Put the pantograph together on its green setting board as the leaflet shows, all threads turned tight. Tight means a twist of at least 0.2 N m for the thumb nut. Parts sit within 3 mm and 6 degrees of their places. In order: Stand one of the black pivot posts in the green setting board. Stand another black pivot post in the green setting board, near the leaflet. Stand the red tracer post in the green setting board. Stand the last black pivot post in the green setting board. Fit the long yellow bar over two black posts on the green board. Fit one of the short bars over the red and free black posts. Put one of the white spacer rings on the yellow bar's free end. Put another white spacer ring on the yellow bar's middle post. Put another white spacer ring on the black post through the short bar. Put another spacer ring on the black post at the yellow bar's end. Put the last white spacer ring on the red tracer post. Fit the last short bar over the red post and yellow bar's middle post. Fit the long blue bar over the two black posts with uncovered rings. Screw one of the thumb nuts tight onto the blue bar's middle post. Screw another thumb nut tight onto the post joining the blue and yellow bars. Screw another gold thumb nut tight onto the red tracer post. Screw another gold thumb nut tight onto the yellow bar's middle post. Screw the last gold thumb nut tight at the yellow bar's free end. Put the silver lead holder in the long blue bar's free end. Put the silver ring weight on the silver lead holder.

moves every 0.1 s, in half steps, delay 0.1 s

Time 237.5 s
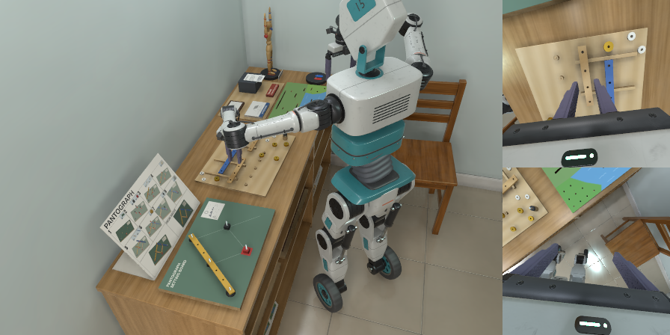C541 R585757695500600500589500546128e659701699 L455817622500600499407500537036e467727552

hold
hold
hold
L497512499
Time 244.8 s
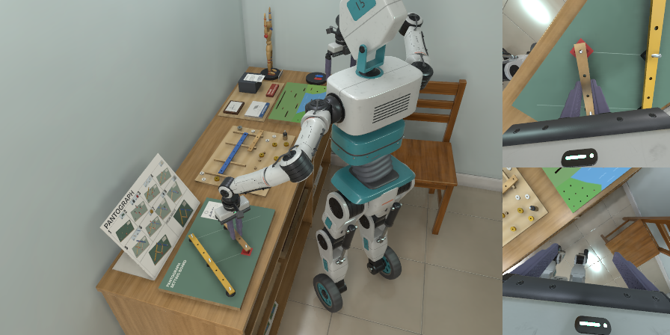C541 R585757695500600500589500546128e659701699 L458827519500600500416500445021e516718496

L500510500
hold
hold
hold
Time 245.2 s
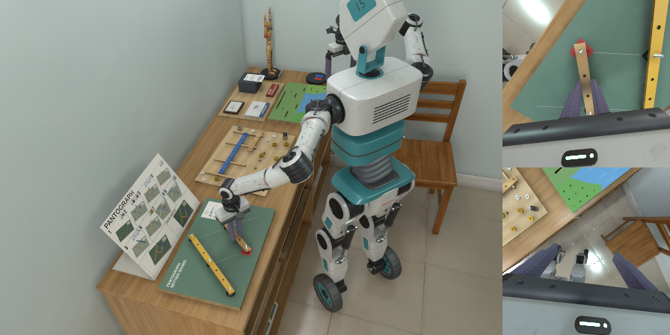C541 R585757695500600500589500546128e659701699 L458828519500600500416500445021e516719496

L500500500
hold
hold
hold
L500502500500500500511
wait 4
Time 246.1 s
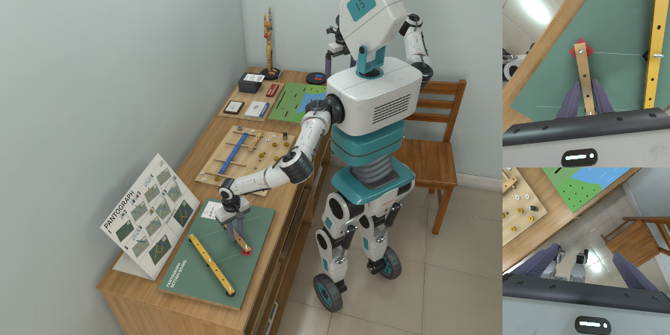C541 R585757695500600500589500546128e659701699 L458828519500600500416500445032e516719496

hold
L500494500
L500486500
L500474500
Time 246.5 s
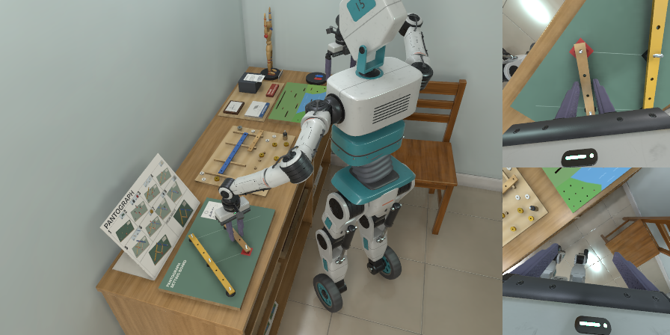C541 R585757695500600500589500546128e659701699 L458827519500600500416500445032e517719496

L497458503
L495450513500502500500
L487454531500504500500e493490503
L476466556500508500500e473500509
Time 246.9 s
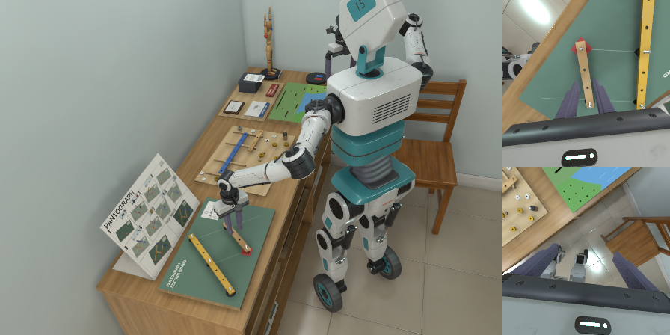C541 R585757695500600500589500546128e659701699 L457818521499600500416499446032e518715495

L462484581500512500500e446506521
L455496599499514498500e421508535
L449500612499514498500e411512546
L447500617502514499500e413522552
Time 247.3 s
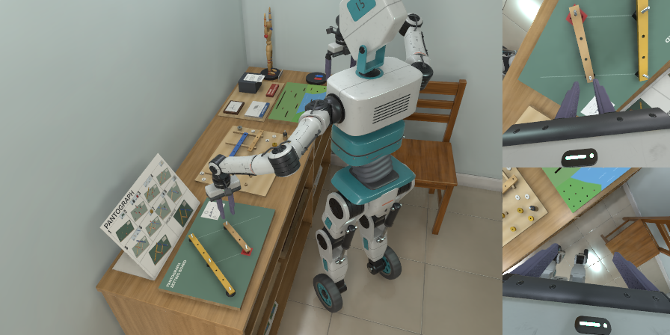C541 R585757695500600500589500546128e659701699 L447815543500600499411500455032e502717503

L447500617503516501500e413524562
L447500617501516502500e415516572
L447500617500516500500e420518579
L447500617500516500500
